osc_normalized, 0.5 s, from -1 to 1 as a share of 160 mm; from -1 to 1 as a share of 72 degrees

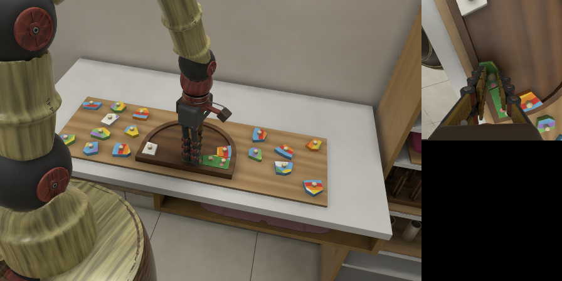R 466 -71 54, -1 0 -100, 100 -4 -1, 19. Base. Camera -235 -397 792, 69 28 -67, 42 -91 5

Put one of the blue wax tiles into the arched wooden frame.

[0.085, -0.394, 0.197, 0.000, 0.001, -0.223, 0.60, 0.000, 0.000, 0.000]
